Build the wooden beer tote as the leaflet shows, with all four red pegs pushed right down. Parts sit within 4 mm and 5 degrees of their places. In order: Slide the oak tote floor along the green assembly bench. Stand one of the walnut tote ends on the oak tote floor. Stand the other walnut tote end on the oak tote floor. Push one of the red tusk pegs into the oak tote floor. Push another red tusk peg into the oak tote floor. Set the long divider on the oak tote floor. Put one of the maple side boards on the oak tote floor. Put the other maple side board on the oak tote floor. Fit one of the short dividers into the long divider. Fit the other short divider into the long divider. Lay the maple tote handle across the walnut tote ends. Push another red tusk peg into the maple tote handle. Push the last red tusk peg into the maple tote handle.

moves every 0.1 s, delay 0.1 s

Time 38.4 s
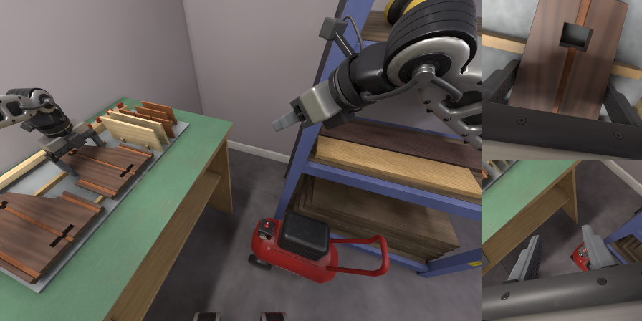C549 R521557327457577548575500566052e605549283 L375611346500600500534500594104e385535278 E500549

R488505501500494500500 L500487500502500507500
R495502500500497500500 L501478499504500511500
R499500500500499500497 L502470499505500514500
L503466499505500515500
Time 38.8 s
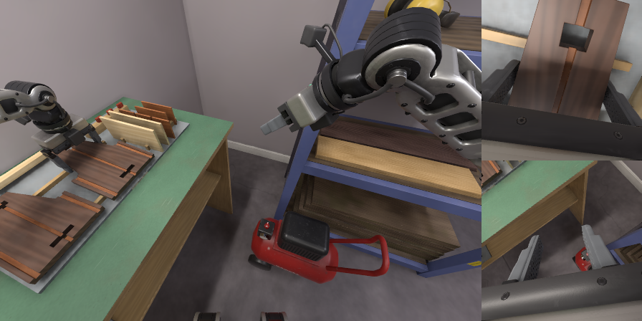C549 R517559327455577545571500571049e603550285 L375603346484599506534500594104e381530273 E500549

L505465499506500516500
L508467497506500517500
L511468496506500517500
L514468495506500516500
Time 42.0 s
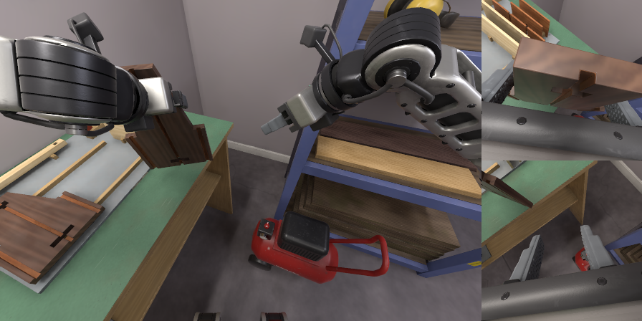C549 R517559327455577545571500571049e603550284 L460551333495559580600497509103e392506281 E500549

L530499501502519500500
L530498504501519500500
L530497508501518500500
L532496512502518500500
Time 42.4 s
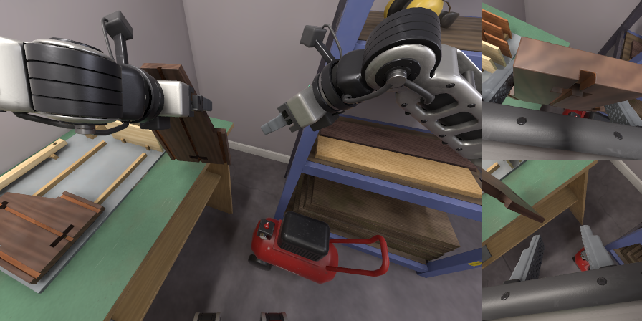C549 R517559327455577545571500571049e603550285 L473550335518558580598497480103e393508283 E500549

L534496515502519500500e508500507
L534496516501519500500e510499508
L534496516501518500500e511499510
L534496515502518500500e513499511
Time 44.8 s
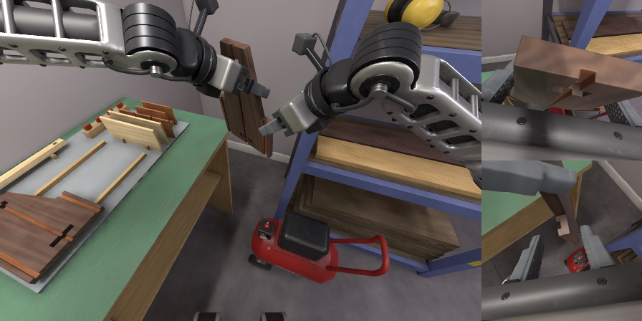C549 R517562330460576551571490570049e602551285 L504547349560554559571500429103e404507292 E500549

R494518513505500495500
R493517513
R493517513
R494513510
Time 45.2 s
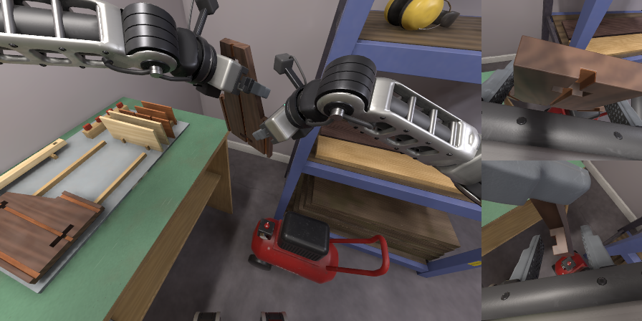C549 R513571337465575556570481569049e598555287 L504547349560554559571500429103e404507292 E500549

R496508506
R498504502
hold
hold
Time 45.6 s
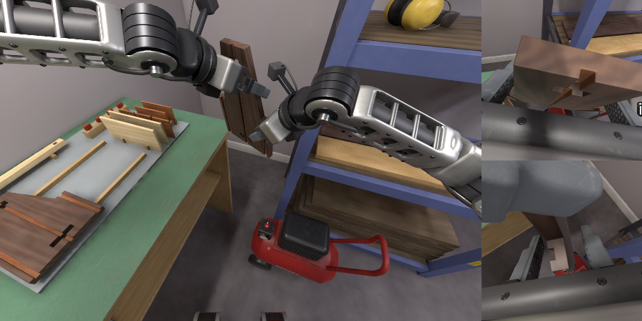C549 R512573339465575556570481569049e597556287 L504547349560554559571500429103e404507292 E500549

R500500500500500500484
hold
hold
hold
R500499500500500500467
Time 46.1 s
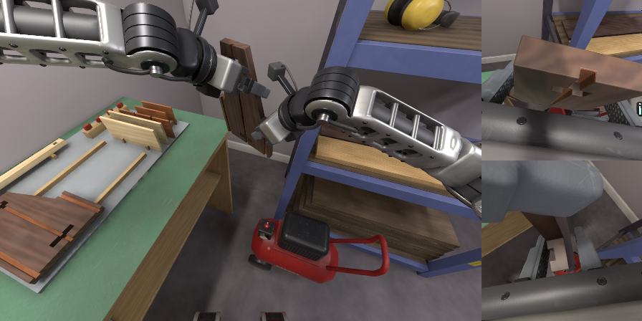C549 R512573339465575556570481569033e597556287 L504547349560554559571500429103e404507292 E500549

hold
hold
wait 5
L500500500500500500510
hold
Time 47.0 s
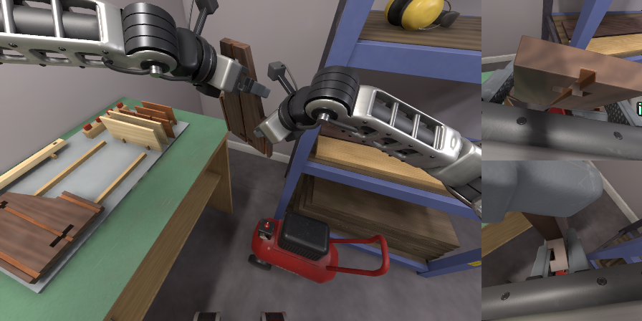C549 R512573339465575556570481569015e596556288 L504547349560554559571500429103e404507292 E500549

R500499500
hold
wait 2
L499500498
L496499495
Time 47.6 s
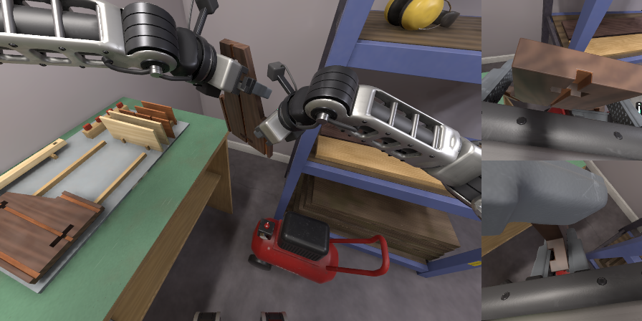C549 R512573339465575556570481569015e596556288 L504547348560554559571499429110e404507292 E500549

L491495490
L484492484e484492485
L480490480e480492481
L479489479
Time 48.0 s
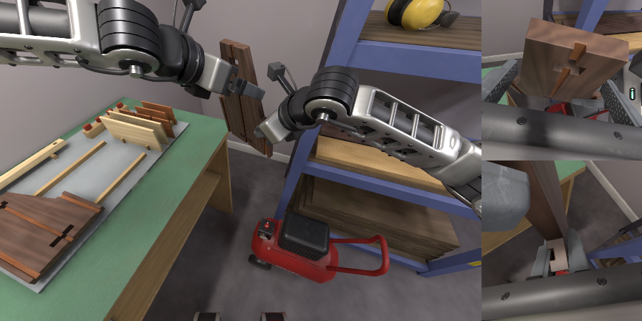C549 R512574339465575556570481569015e596556288 L499545343560554559571500429110e400506288 E500549

R499497500501501501500 L482491482
R498494499501503501500 L488494487
R495487498500506502500 L494497493
R491480498499509503500 L497498497
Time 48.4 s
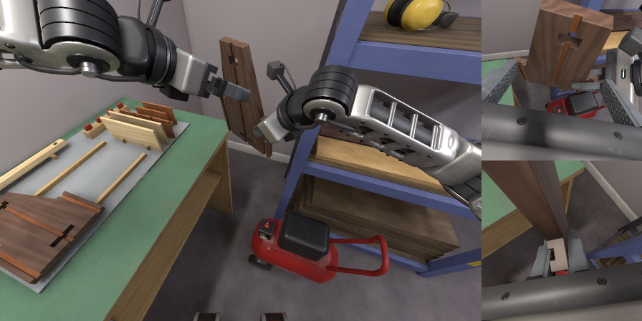C549 R512572339467575557572482567015e596556288 L492542337560554559571500429110e392505281 E500549

R488475498499511503500
R488474497500512503500 L500500500
R490477497500511503500
R493484498500507502500
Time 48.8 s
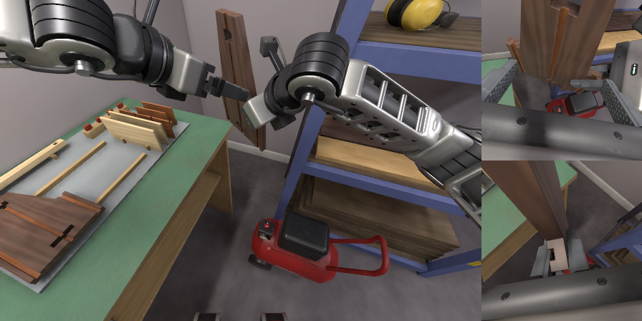C549 R507561338475575561584486552015e585552296 L492541336560554559571500429109e391505280 E500549

R495490499501503502500
R497494500501502501500
hold
hold
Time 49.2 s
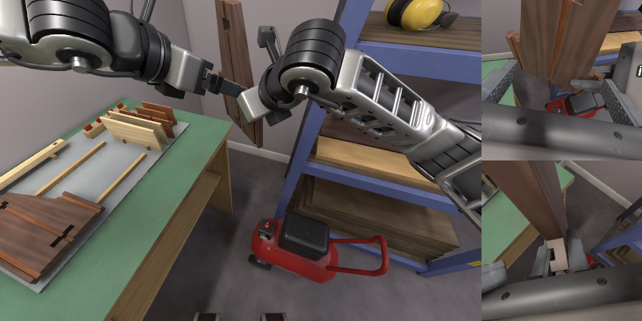C549 R506560337476574562586487550015e584552297 L491540337560554559571499429109e391505279 E500549

hold
B499500505
B499500512
B500500521
B501500530
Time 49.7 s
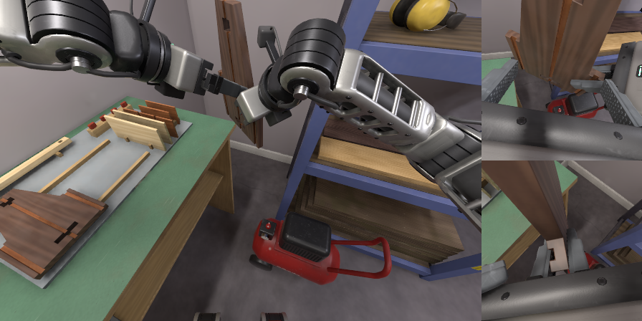C549 R506560337476574562586487550015e584552297 L491540337560554559571499429109e391505280 E500549

R497497500 L501504499 B500500539
B500500547
B500500554
B500500560
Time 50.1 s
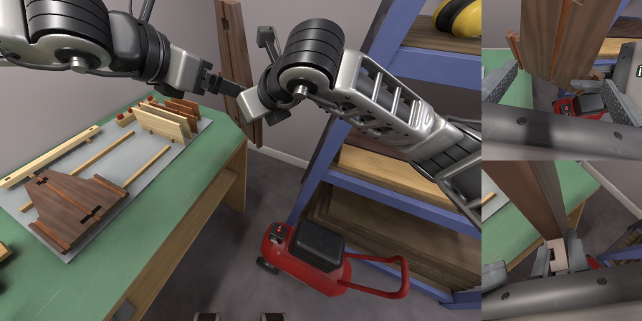C549 R506560337476574562586487549015e585552295 L491540337560554559571499429109e392505281 E500549

B500500565
B500500570
B500500574
R497496500 B500500578
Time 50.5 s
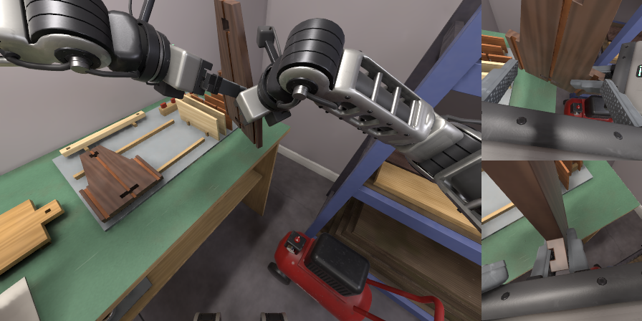C549 R506560337476574562586487550015e583551297 L491541337560554559571499429109e391505279 E500549

B500500580
L501503498 B500500581
B500500580
B500500579
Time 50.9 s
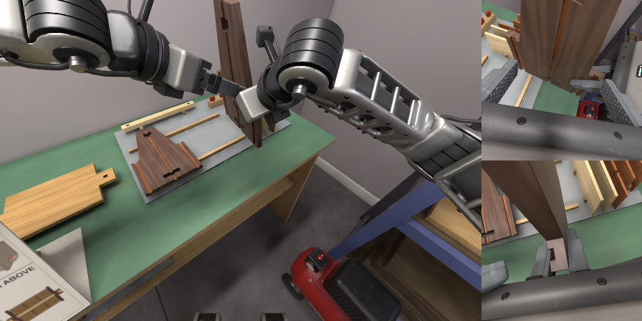C549 R505560337476574562586487550015e585551295 L491540337560554559571499429109e392505282 E500549

R499497500 L503504499 B500500578
B500500575
B500500571
B500500567
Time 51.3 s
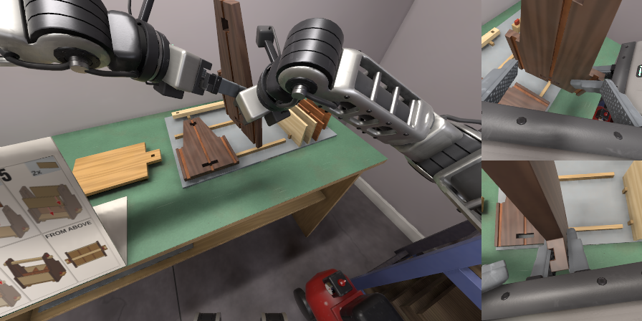C549 R506560337476574562586487549015e583551297 L491540337560554559571499429109e390505279 E500549

B500500561
B500500554
B500500547
B500500540
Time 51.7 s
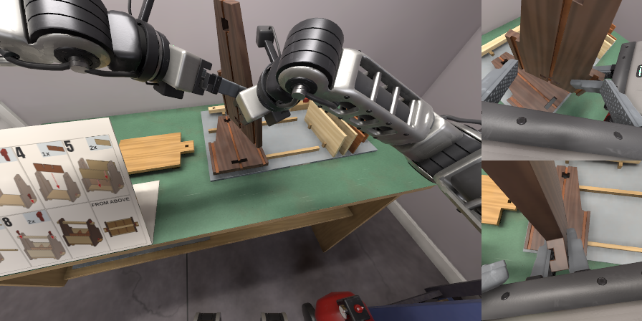C549 R506560337476574562586487549015e584551296 L491540337560554559571499429109e392505281 E500549

R499497500 L503504498 B500500532
B500500523
R500497500 L504503499 B500500514
B501500507
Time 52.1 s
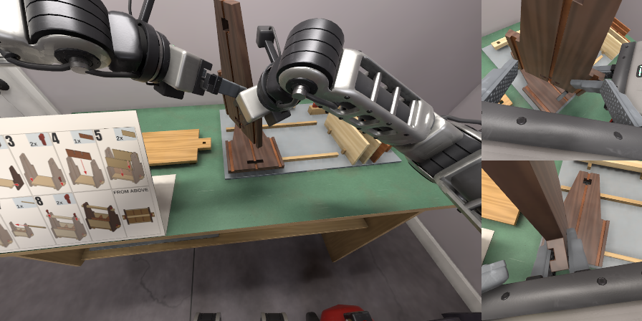C549 R506560338476574562586487549015e583551297 L491540337560554559571499429109e391505279 E500549

B510500508
R499497500 L503504499 B525500518
L502505501 B538501528
R497499503 L501506502 B543502531
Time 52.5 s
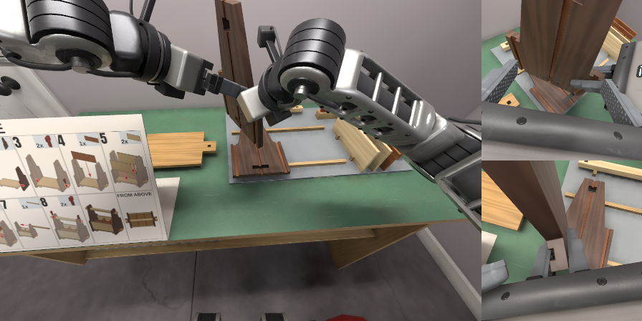C549 R506559338476574563586487549015e584552295 L491540337560553559571499429109e391505279 E500549

B537501527
B523500517
hold
R500495497
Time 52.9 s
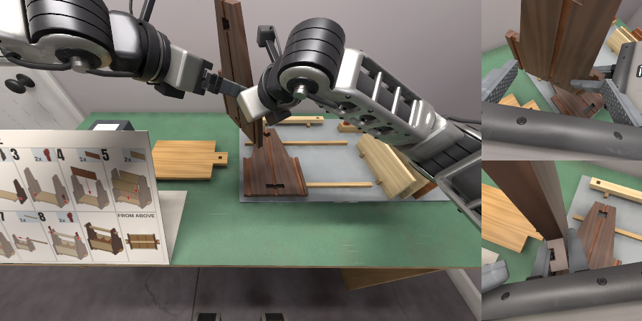C549 R506560337476575562586487550015e583551297 L491541337560554559571499429109e391505279 E500549

R499496498
hold
hold
hold
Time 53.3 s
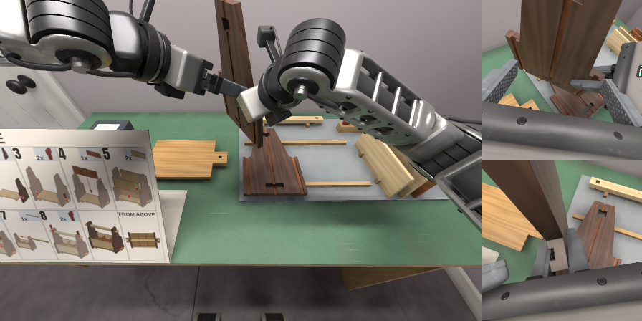C549 R506560337476574562586487549015e583551297 L491541337560554559571499429109e391505279 E500549

hold
R497499500499502501500 L498503498500499502500
R495503500499504502500 L491503497499496502500
R493510499499508502500 L481502494497492502500
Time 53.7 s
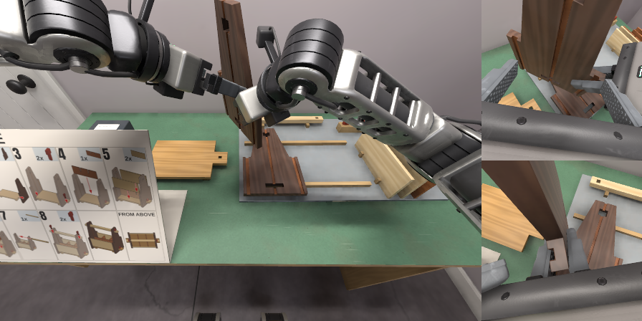C549 R505560337476575562587488548015e583552297 L490541336559554560572499430110e390505279 E500549

R492516498498512503500e488504503 L471500491496488502500
R488522496498514503500e487497506 L461498490495485502500
R487524496499516504500e485493507 L456498490494483502500
R486526496499517504500e483494507 L454498490493482503500
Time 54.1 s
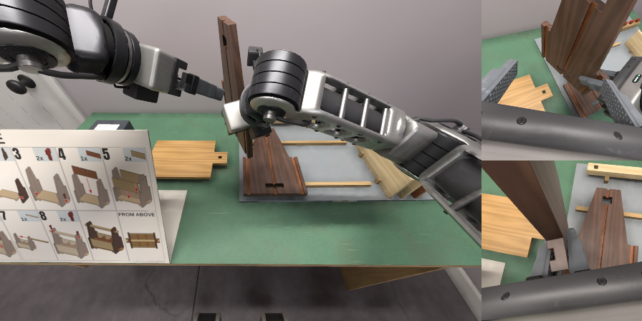C549 R501568336485576564595492531015e577552299 L476540333545560566584497446110e385505272 E500549

R486525496499517504500e480494507 L454498490493482503500
R487523495499515504500e481495506 L455498489493482502500
R489520496500513504500e483495505 L454498488493482502500
R492519497500509502500e487495504 L454497489493482503500
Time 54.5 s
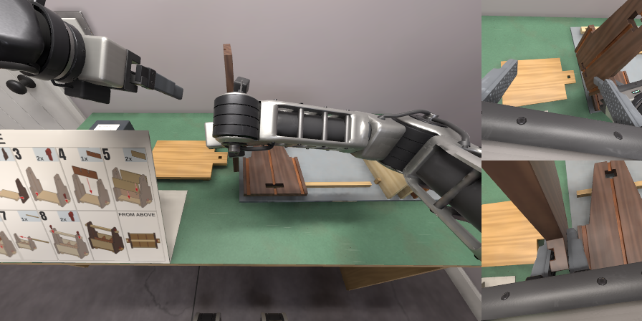C549 R494580334497577564600499505015e567549303 L454540328522569569596496474110e377508259 E500549

R494519498500506501500e490495503 L454497489493482503500
R495520499500503501500e494495502 L454497488494482503500
R496519499e497494502 L455498488494482503500
R497514499e497496501 L459498489494484502500
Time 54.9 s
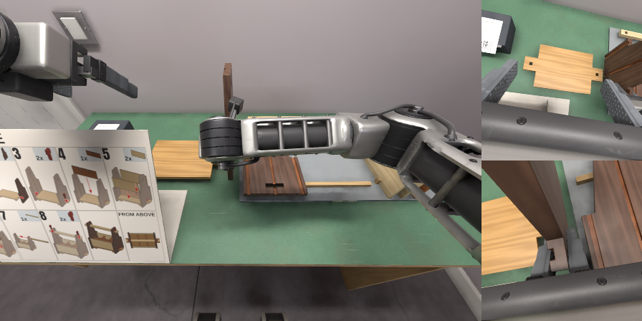C549 R492589334500577564600501499015e564547304 L434538323501576565600499500110e373513250 E500549

R498509500e498497501 L465498491495486502500
R499505500e499497501 L475498493496490502500
L485499496497494501500
R501498500 L493499498
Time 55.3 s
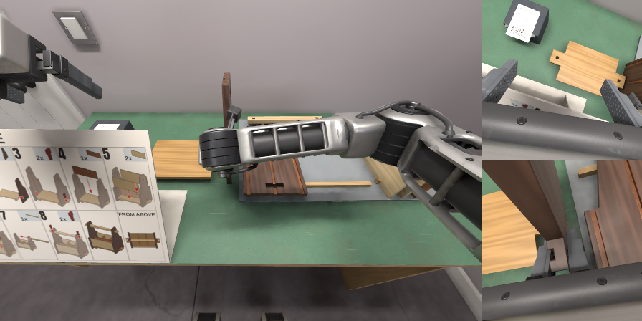C549 R492592334500577563600501499015e564546304 L423538320491579560599501514110e372515247 E500549

L498500499500499500500
hold
hold
R499500499502502500500
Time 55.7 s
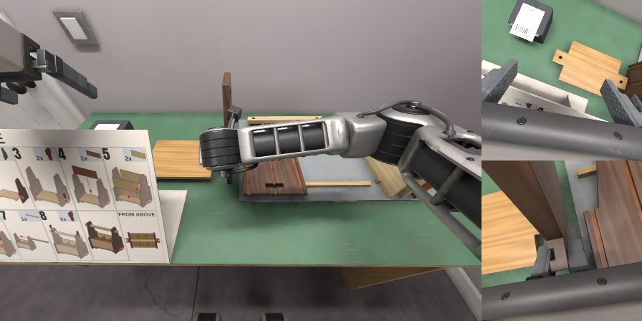C549 R492592334500577564600501499015e564546304 L422538319490579560599501516110e372516246 E500549

R499502499502504500500
R498503498501505500500
R498503498501505499500e490496502
R498502499501504499500
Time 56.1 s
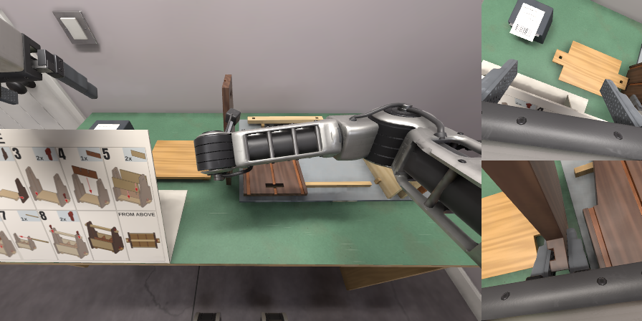C549 R491593333504577564600501493015e561547304 L422538319490580560599501516110e372516246 E500549

R499500500e495492502
R499500500501501500500e496495501
R498500500e498497501
R497500500 L500500500
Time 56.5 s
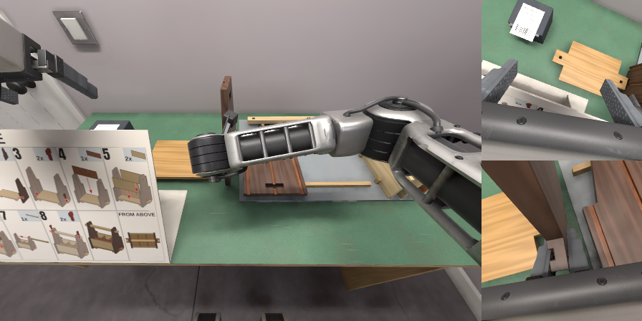C549 R491594334507576564599500490015e558545305 L422538319490579560599501516110e372516247 E500549

R496500500
hold
R499500501
R500500502
R500500503
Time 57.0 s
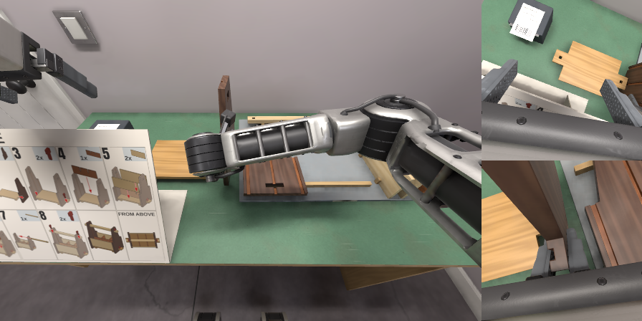C549 R490594334507576564599500490015e557544305 L422537319490579560599501516110e372515247 E500549

R500500503
R500500502
R499500501501499500500
R498500501501498500500
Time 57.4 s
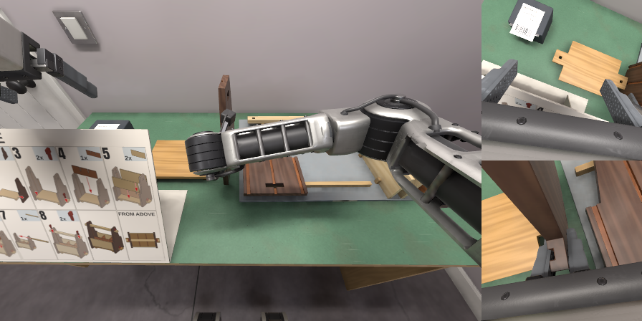C549 R490594334507576564600500490015e557544305 L422537319490579560599501516110e372515247 E500549

R497500501501496500500
R498500500501495500500
R498500500500496501500
R499500500500497500500
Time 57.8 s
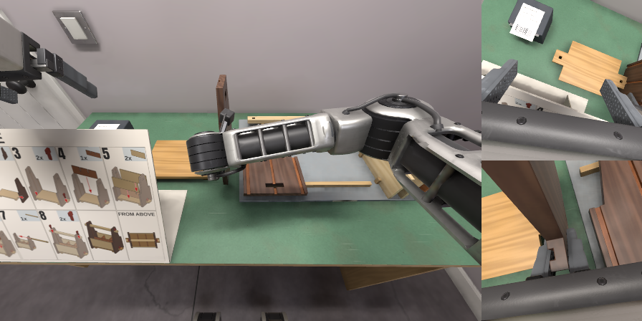C549 R489594334503576565600500496015e559544305 L422537319490579560599501516110e372515247 E500549

hold
R499500500
hold
hold
R496500500501499501500
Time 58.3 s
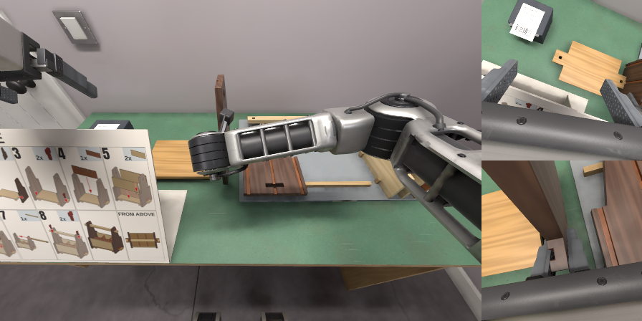C549 R488594334502576565600499498015e559543305 L422537319490579560599501516110e372515247 E500549

R492500500
R486500500
R482500500
R483499500
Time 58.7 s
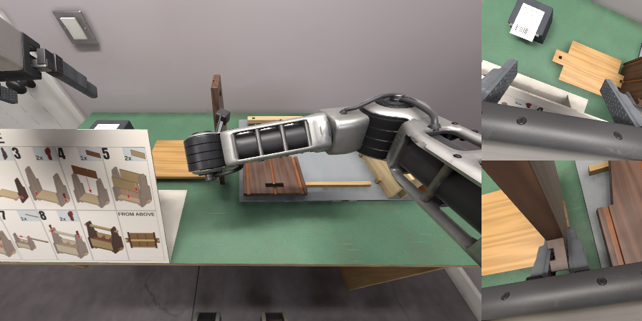C549 R485594334501576565600500499015e556544305 L422537319490579560599501516110e372515247 E500549

R488499500
R492499500
R496499501
R498499501
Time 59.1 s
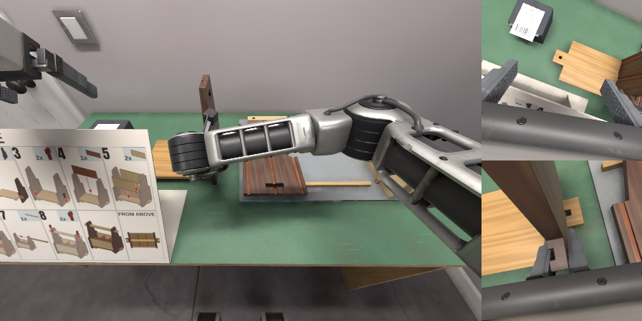C549 R479594334501576565600500499015e550544305 L422537319490579560599501516110e372515247 E500549

hold
R499499500
hold
R499500500501500500527
hold
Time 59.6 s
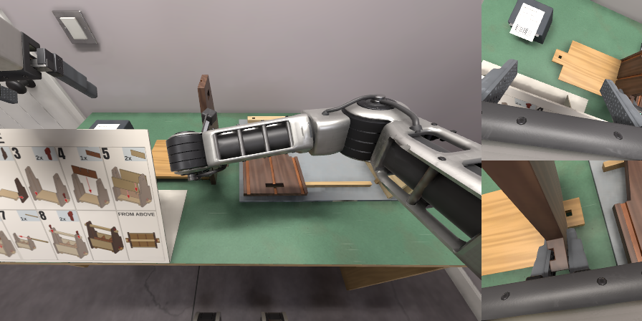C549 R479594334501576565600500499015e550544305 L422537319490579560599501516110e372515247 E500549

R500500500
hold
hold
hold
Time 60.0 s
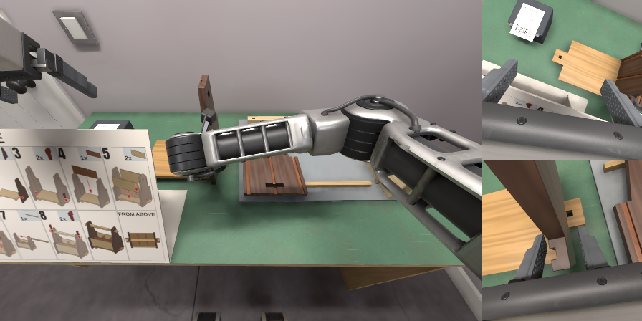C549 R479593335501576565600500499042e550544305 L422537319490579560599501516110e372515247 E500549

R500499499
R500493497
R500485494
R501476490
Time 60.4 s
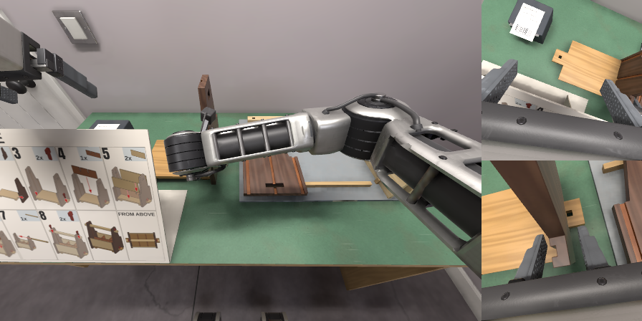C549 R479591334501576565600500499042e550544305 L422537319490580560599501516110e372515247 E500549

R502470487499500500500
R510470486e508472504
R519474486498499499500e514470503
R530477486496499497500e527479502
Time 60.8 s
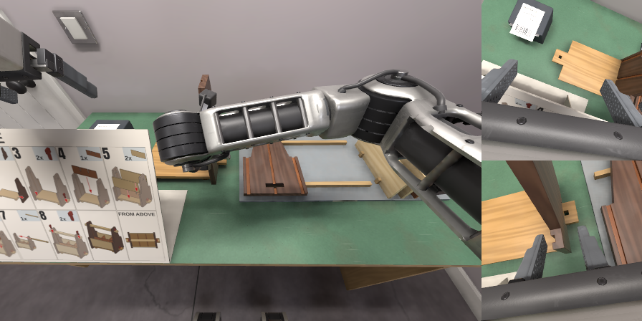C549 R483578327501577564600500500042e554534307 L422538319490580560599501516110e372516247 E500549

R538482488494499497509e534476499 Le500501500
R539491497491500498500e540481497
R536499508488500499521e539492494
R531510522485500499500
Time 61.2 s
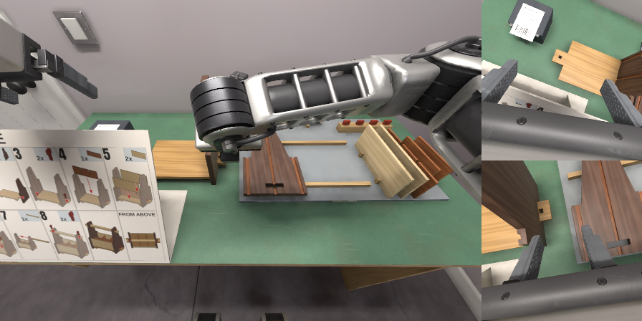C549 R499573326502584554600497501064e570526305 L422538319490579560599501516110e372516247 E500549

R527517533483501500515
R526521538482501501500
R526522540482500502516
R526522540482501501500
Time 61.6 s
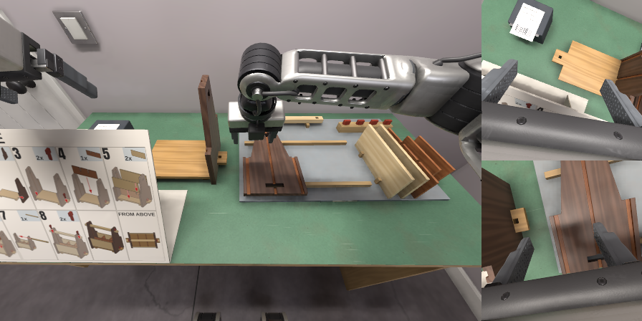C549 R510580339502594533600498501093e578530303 L422537319490579560599501516110e372515247 E500549

R525521539483501501511
R522518535484500501500
R519516530486500501504
R514511521491500500500
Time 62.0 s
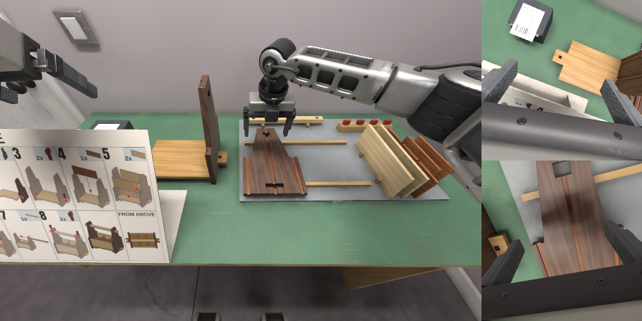C549 R521590357500600504600500500110e573535304 L422538319490579560599501516110e372515247 E500549

R508507513495500500500
R504503506
hold
hold
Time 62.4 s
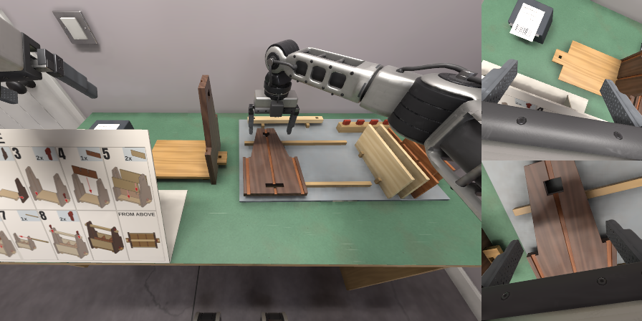C549 R523592360499600500600501500110e570535305 L422538319490579560599501516110e372515247 E500549

hold
R500504500
R500510500
R500519500
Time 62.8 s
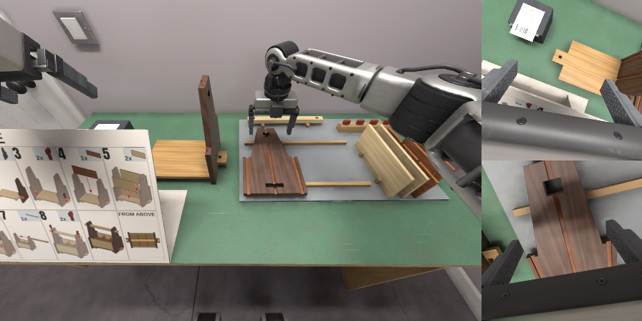C549 R523593360500600500600500500110e570536305 L422538319490579560599501516110e372515247 E500549

R500526500
R500530500
R500530500
R500525500
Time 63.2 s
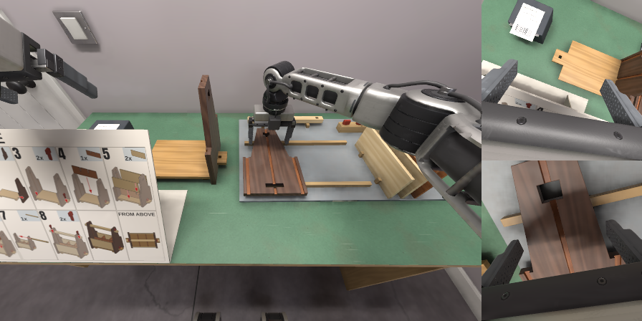C549 R523606360500600500600500500110e568542304 L422538319490579560599501516110e372515247 E500549

R501518500500500499500
R500510500
hold
hold
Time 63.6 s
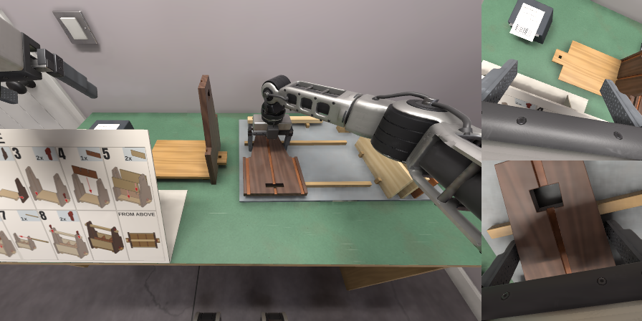C549 R524611360501600500600499500110e567545304 L422538319490579560599501516110e372515247 E500549

R500500500500500500460
R500500500500500500460
R500500500500500500460
R500500500500500500490
R500500500500500500490
R500500500500500500490
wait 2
R500499500501500500500
